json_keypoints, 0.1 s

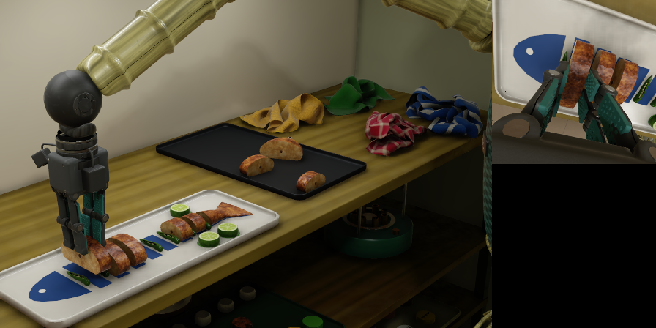R 832 230 78, -1 1 -100, -53 -85 0, 23. Base. Camera 353 1330 656, 18 -92 -36, -98 -19 0
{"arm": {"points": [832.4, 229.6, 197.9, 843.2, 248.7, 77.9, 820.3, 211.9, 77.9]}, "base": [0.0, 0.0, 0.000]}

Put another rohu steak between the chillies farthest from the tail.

{"arm": {"points": [833.7, 229.4, 185.6, 843.4, 247.2, 65.7, 822.4, 212.8, 65.6]}}
